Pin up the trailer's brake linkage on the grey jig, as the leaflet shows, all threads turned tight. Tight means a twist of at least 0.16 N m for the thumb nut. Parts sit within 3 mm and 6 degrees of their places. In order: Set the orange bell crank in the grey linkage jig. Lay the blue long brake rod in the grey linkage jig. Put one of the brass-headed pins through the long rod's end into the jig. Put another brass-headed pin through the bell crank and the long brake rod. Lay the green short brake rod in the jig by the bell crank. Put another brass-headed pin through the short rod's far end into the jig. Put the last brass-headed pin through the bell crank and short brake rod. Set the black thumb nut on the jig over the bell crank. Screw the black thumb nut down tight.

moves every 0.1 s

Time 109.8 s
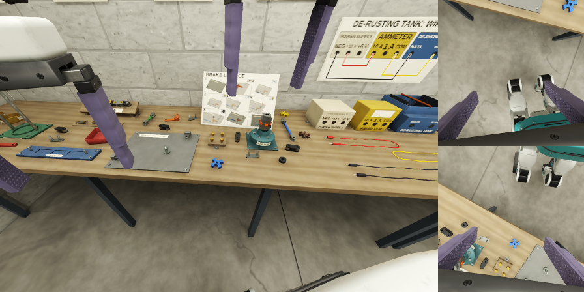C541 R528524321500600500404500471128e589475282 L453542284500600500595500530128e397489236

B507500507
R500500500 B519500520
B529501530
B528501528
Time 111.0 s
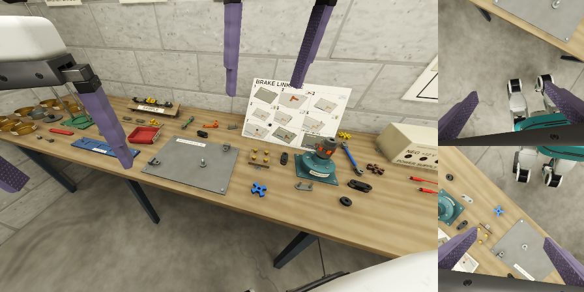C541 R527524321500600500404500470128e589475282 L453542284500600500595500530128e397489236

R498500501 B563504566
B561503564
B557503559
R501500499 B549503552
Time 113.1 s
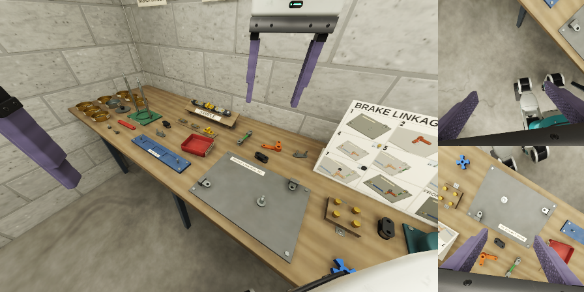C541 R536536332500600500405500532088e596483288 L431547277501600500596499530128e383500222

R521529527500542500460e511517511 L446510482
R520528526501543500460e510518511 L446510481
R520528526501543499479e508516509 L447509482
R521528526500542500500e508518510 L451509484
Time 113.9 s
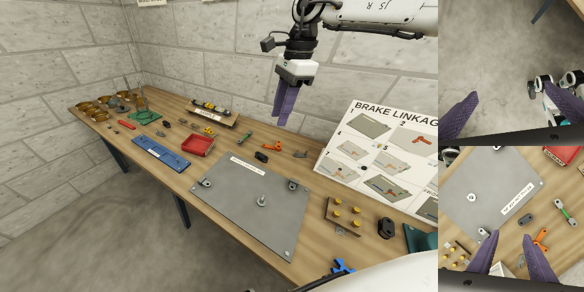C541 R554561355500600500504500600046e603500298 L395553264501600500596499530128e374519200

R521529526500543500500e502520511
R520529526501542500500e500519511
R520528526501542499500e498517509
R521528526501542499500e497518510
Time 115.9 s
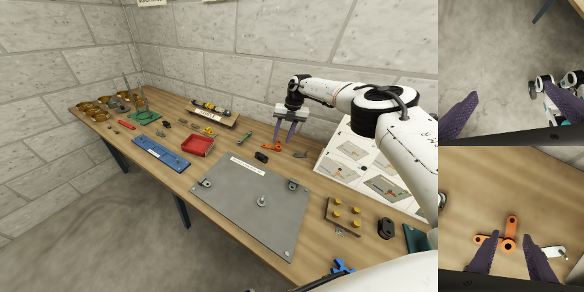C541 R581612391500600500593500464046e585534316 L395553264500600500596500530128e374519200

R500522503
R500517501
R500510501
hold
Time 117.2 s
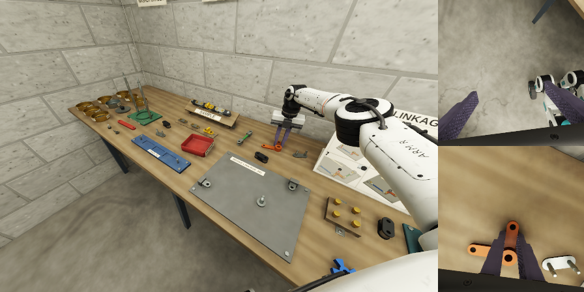C541 R581619392500600500593500463021e582540317 L395553264500600500596500530128e374519201

R500484500
R499468499500499500500
R496458495500494500500
R491459488500487500500
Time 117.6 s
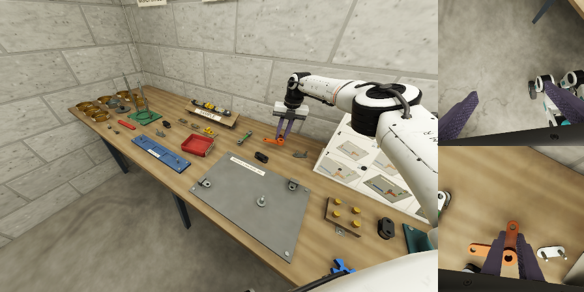C541 R579606390500600500595500470021e586532316 L395553264500600500596500530128e374519200

R483472479500478500500
R477487471499469500500
R473495466499463501500e525484486
R470496463499460501500
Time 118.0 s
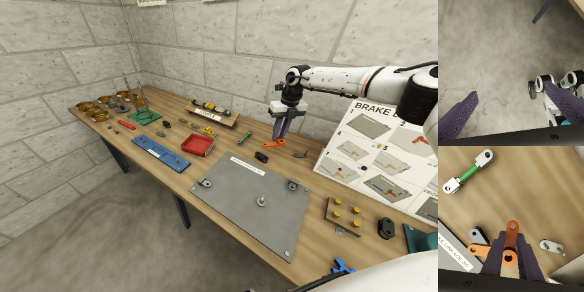C541 R569600377501600501598499518021e598522310 L395553264500600500596500530128e374519200

R468497461499459501500
R468497461499458500500
R468497461499457500500
R468497461498458500500
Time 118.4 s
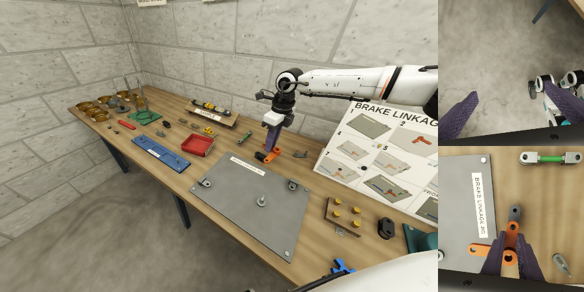C541 R556599360501600501568499573021e605520305 L395553264500600500596500530128e374519201

R468497461498458500500e501495498
R469497462499458501500e499494499
R469498462499458501500
R469497461499458500500
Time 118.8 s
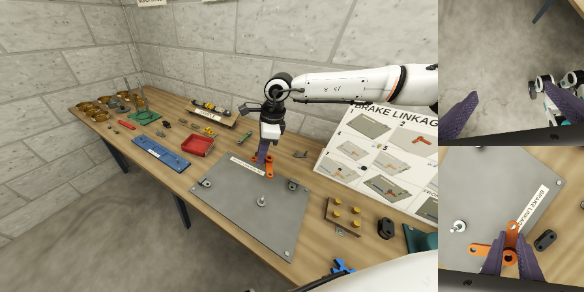C541 R542598344500600501510499600021e606518305 L395553264500600500596500530128e374519201

R469497461499458500500
R469497462499459500500
R469497462499459500500e484494507
R469497462499458500500e481493508
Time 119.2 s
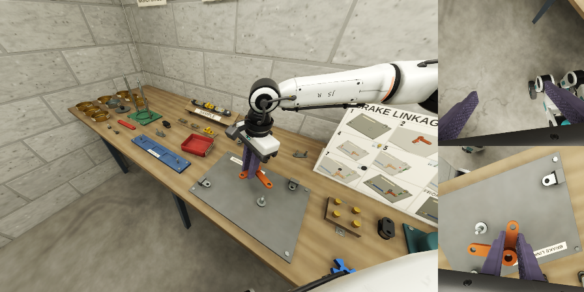C541 R528597327500600501449500586021e601516307 L395553264500600500596500530128e374519201

R470497462499458500500e478495509
R471498463499460500500e477495509
R476498469500467500500
R482498478500476500500
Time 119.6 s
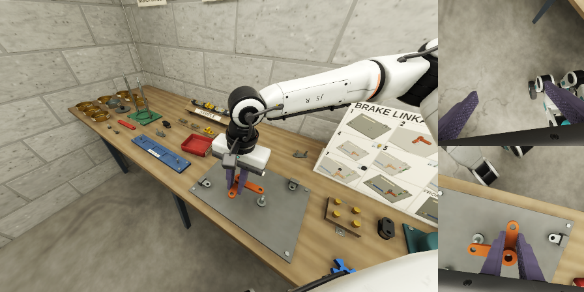C541 R517596312500600501411500546021e591514311 L395553264500600500596500530128e374519201

R490498488499487500500
R497499496499495500500
hold
hold
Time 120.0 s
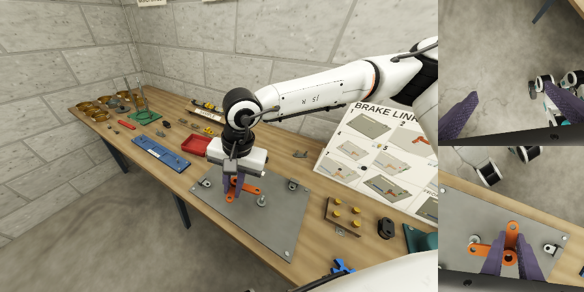C541 R515596310500600500408500538021e589514312 L395553264500600500596500530128e374519201

hold
B500500493
B500500478
B500500460
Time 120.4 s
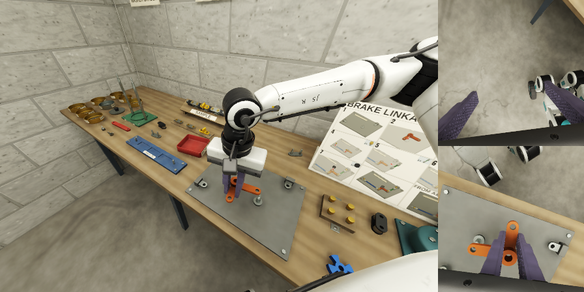C541 R515596310500600500408500539021e587514313 L395553265500600500596500530128e375519198

L501499501 B500500448
R501499500 B500500444
L500500501 B500500449
B500500461
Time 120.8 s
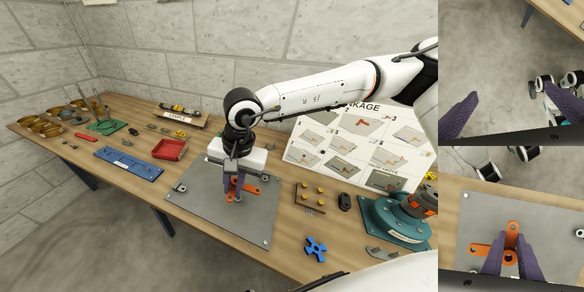C541 R515596310500600500408500539021e588514313 L395553265500600500596500530128e374519199

B500500479
R499499500 L499500498
hold
hold
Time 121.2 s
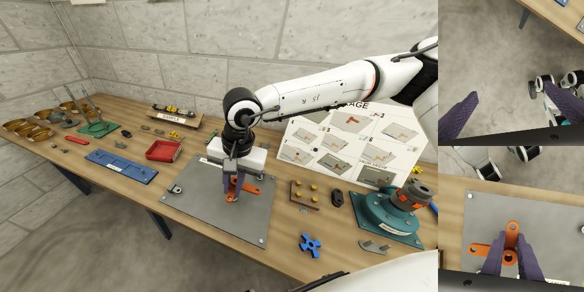C541 R515596310500600500408500539021e589514311 L395553264500600500596500530128e374519201

hold
R500501500
R499510500
R499520500
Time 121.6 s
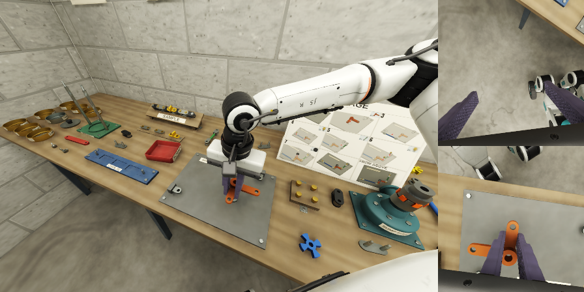C541 R515599310500600500408500539021e589515312 L395553265500600500596500530128e374519201

R499523500
R499520500501500500500
R500515500
R500512499
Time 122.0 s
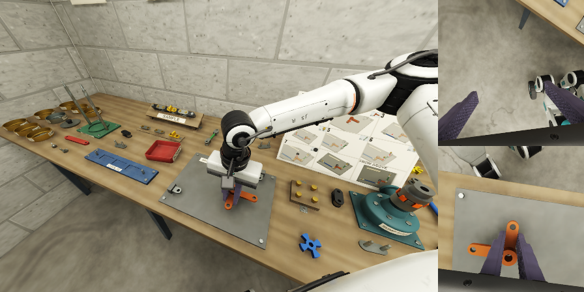C541 R515608310500600500408500538021e587519314 L395553265500600500596500530128e374519201

R501511499
R500509500
R500505500
hold
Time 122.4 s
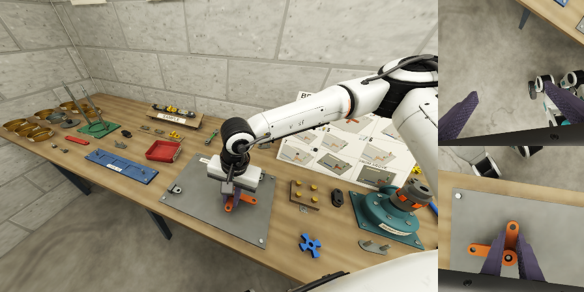C541 R515611310500600501408500539021e586521314 L395553265500600500596500530128e374519201

hold
R500500500
R500498501
R499500501
R499502500
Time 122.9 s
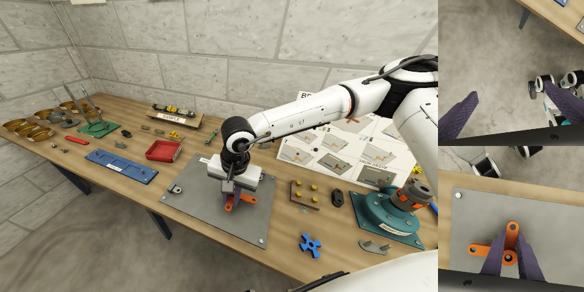C541 R515611310500600500408500539021e586521314 L395553264500600500596500530128e374519201

hold
hold
hold
R500505500
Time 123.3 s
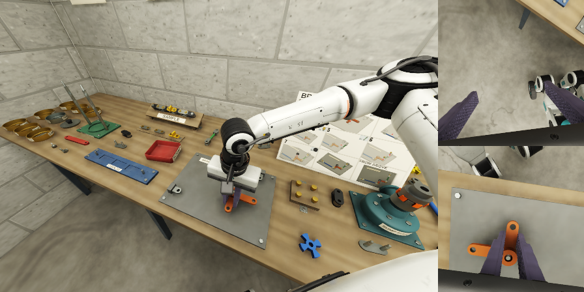C541 R515611310500600500408500539021e586521314 L395553264500600500596500530128e374519201

R500510500
R500510499
R500506499e498501501
Re499498500
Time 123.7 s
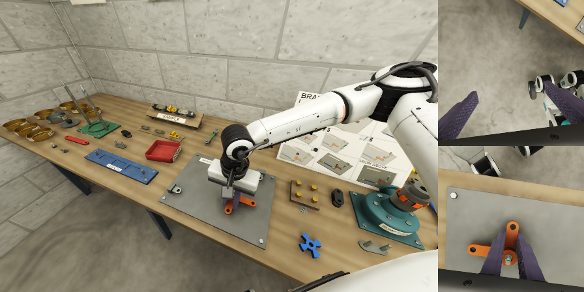C541 R515615310500600500408500539021e586523315 L395553265500600500596500530128e374519200

R500500499
hold
hold
R500500499500500500519
hold
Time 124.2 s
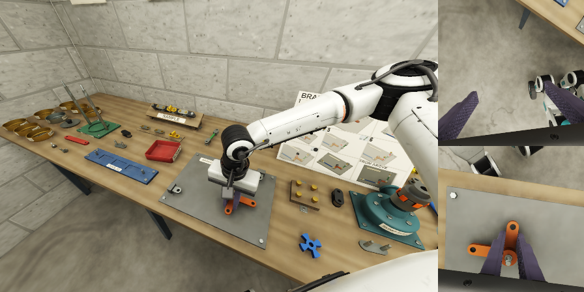C541 R515615310500600501408500539021e586523315 L395553264500600500596500530128e374519201

hold
hold
hold
hold
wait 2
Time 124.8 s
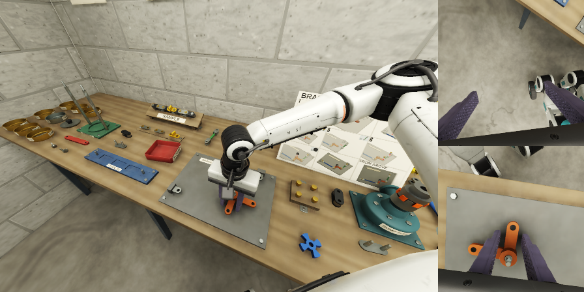C541 R515615310500600501408500539040e586523315 L395553265500600500596500530128e374519201

R501484500
R505468500500502500496
R518463501500509500500
R534466501499517500500
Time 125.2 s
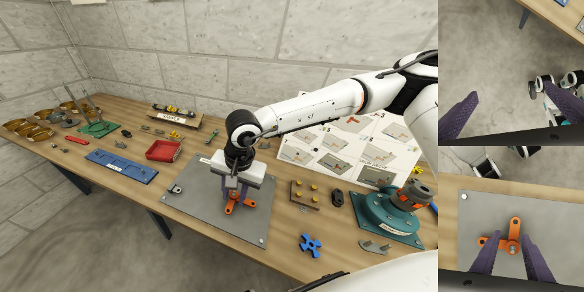C541 R519604310500600501410500544040e592518312 L395553265500600500596500530128e374519201

R549473502499525500500e551492472
R558480502500530500500e556501465
R562484502500532499500e558509459
R563484503499532499500
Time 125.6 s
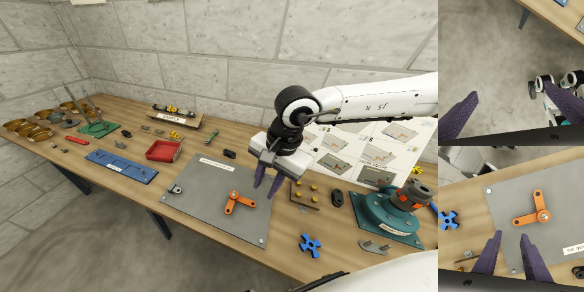C541 R542594311499600501436499577036e616519297 L395553265500600500596500530128e374519201

R563484503499532499500
R563484503500532499500
R564484502500533499500
R564484503499533498500
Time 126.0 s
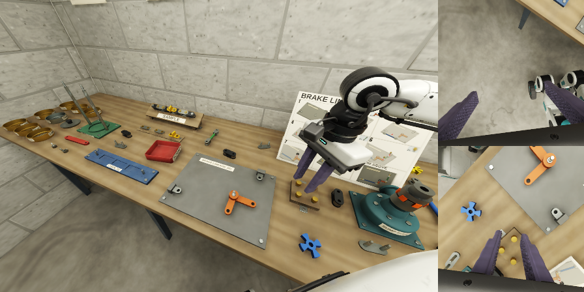C541 R569587312498600501480499598036e635532275 L395553265500600500596500530128e374519201

R564484504499532498500
R562484503500531498500
R553486502500527499500e504522479
R543489502500522499500e502512486
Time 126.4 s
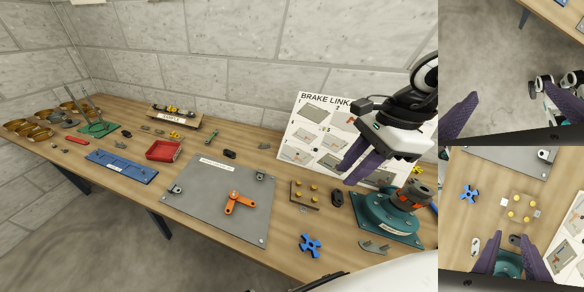C541 R595580313498600500525500597036e640543260 L395553265500600500596500530128e374519201

R539490503499520498500e504498486
R542490502499521498500e505489482
R546488502500523499500e504486481
R551487503500526499500e504486482
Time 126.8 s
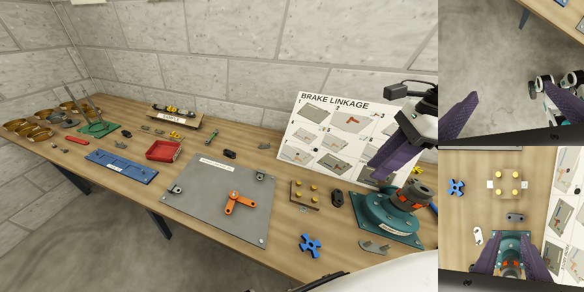C541 R613576314499600500555501584036e642541252 L395554265500600500596500530128e374519200

R557489503500529499500e503488486
R561492503500531499500e501489488 Le500502500
R563496503500532499500e501485490 Le500502500
R564502503500533499500e499480491
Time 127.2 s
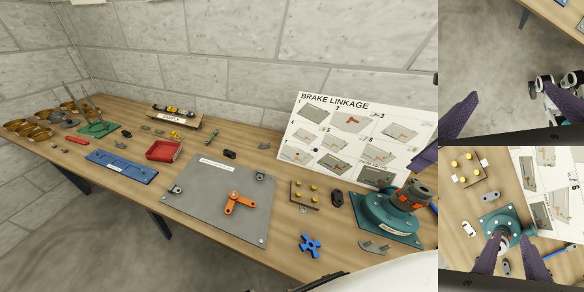C541 R639572315499600499586501550036e642535247 L395553264500600500596500530128e374519201

R562511504501532499500e499478494
R560519504501530498500e499481501
R559526504500529498500e498490507
R557532503500529499500e499502517
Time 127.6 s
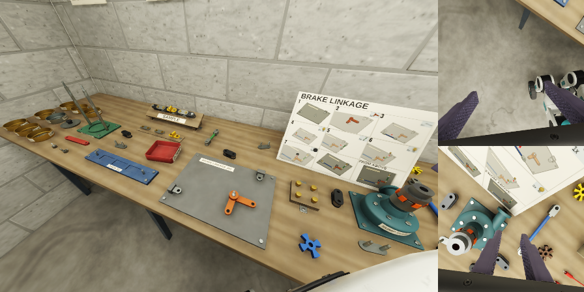C541 R666579317499600499600501506036e642528248 L395553265500600500596500530128e374519201

R555534504501528499500
R551532504501525498500
R534529502500517498500
R517523501500509498500
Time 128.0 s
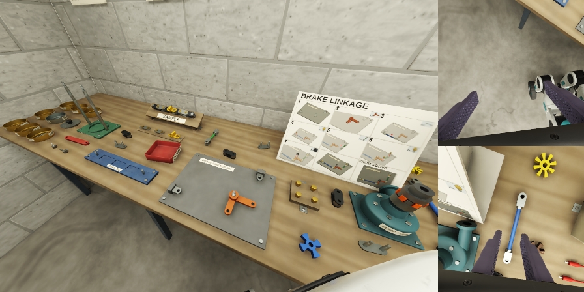C541 R686593317499600500596501470036e640532258 L395553264500600500596500530128e374519200

R507512501
R502504501
R500501501
hold
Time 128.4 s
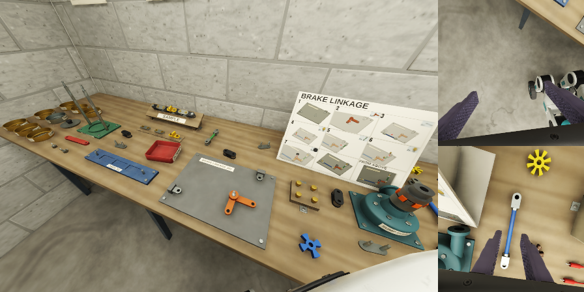C541 R688596317500600500595500468036e640532259 L395553265500600500596500530128e374519201

hold
R500502500
R500512500500501500500
R500524499
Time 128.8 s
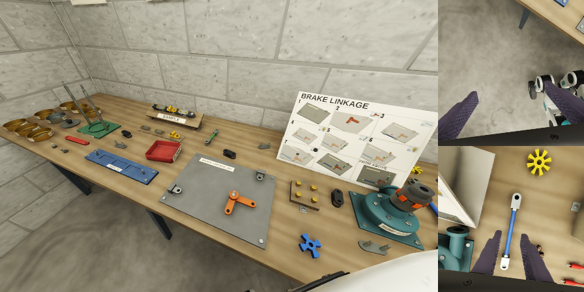C541 R688598318500600500594500467036e640532259 L395553265500600500596500530128e374519201

R500534499500501500500
R501537499500502500500
R500531499
R500522499
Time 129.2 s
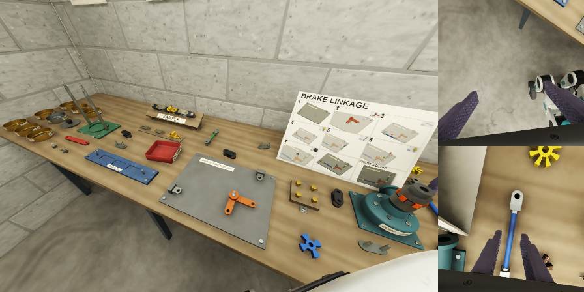C541 R688613317500600500594500465036e640534260 L395553264500600500596500530128e374519200

R500516499
R500513500
R500508501
hold
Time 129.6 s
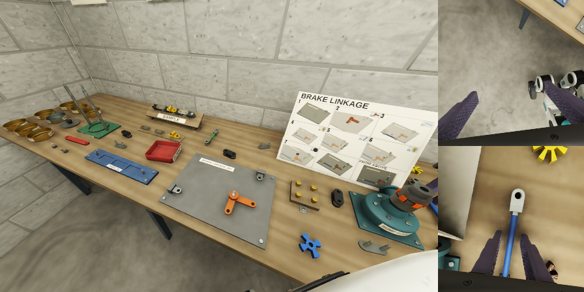C541 R688619317500600500594500465036e640535261 L395553265500600500596500530128e374519201

hold
R500499500500501500464
hold
hold
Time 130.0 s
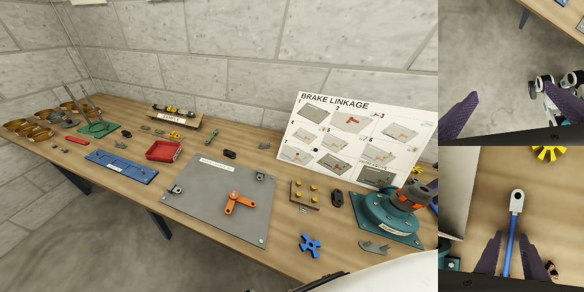C541 R688619317500600500594500465022e640535261 L395553265500600500596500530128e374519201

hold
hold
hold
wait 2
R500483500
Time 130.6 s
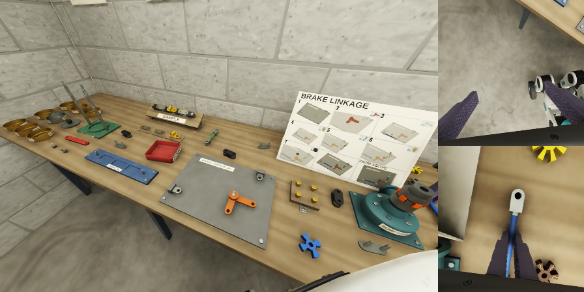C541 R688618317500600500594500465011e640535261 L395553264500600500596500530128e374519201

R499464500
R493449499500498501500
R487441499500497501500e502492485
R477440499500495500500e502492480
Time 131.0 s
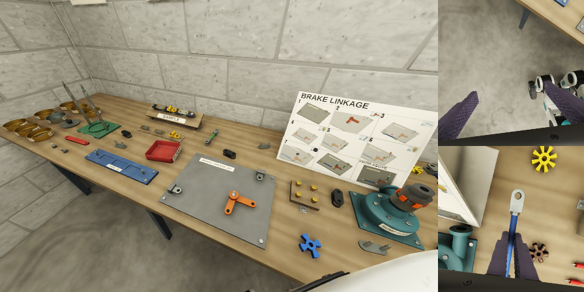C541 R684595317500600500595500468011e641531256 L395553264500600500596500530128e374519201

R467445498500493500500
R458453498500491500500
R451461498500490501500
R444471498500488501500e500490485
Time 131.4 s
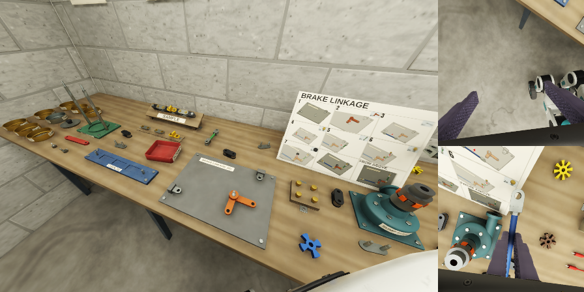C541 R665575316501600500598499481011e641526247 L395553265500600500596500530128e374519201

R439479498500487501500e498483485
R435486498500486502500e496477488
R433492498499486502500e496482493
R432499498499486502500
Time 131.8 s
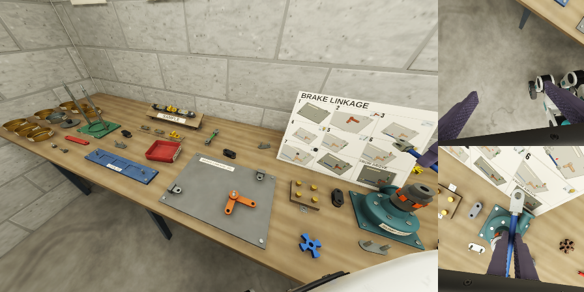C541 R637570315502600500600498502011e640518241 L395553264500600500596500530128e374519201

R432503498499485502500
R432508498500485502500
R433512498500486502500
R433514498499486502500
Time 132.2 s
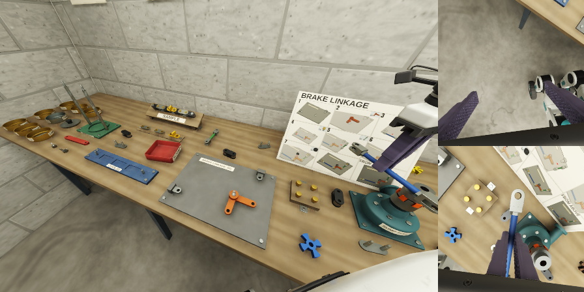C541 R609573314502600501597498523011e640520245 L395553265500600500596500530128e374519201

R433514498499486502500
R433515498499486502500
R432515497499485502500
R433515497499485501500e479551569
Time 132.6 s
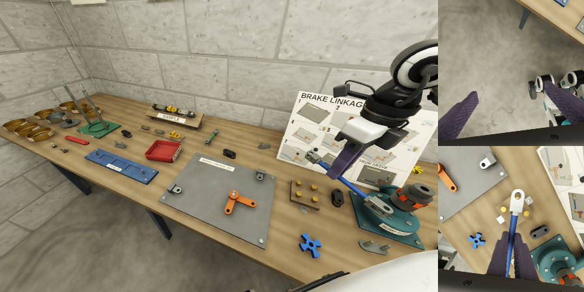C541 R580580313501600501590499544011e638533266 L395553265500600500596500530128e374519201

R434514498499486501500e469545567
R434513498499486501500e462528561
R434513497499486501500e458509554
R434513497500486501500e456498548
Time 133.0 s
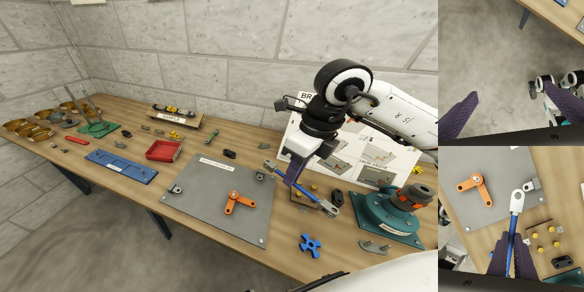C541 R555585312501600500580500560011e622546293 L395553265500600500596500530128e374519201

R435513497500486501500e456489542
R435513497499486501500e452484538
R435513497500486501500e447484534
R435513497500486501500e443493528
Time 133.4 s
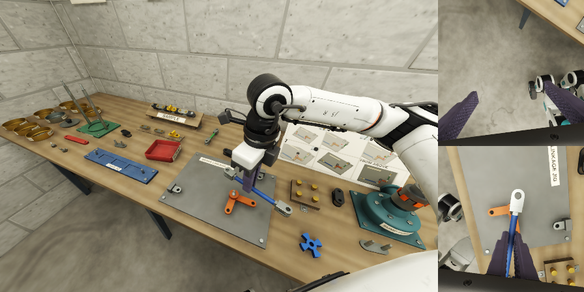C541 R527590311501600501566499575011e599539311 L395552264500600500596500530128e374519201

R435513498499486501500e439501523
R435514497499486501500
R436515497500486502500
R441517498500488502500
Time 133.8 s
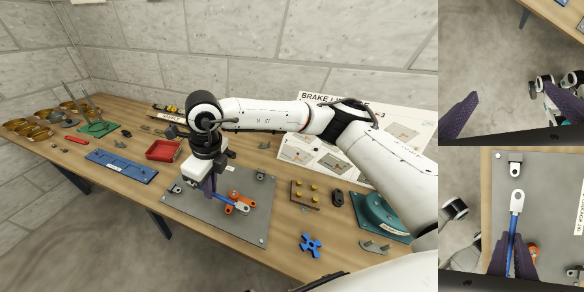C541 R496598309501600501546499589011e572541319 L395553264500600500596500530128e374519201

R451523498499490501500
R469525499499493501500
R486524499
R497515500
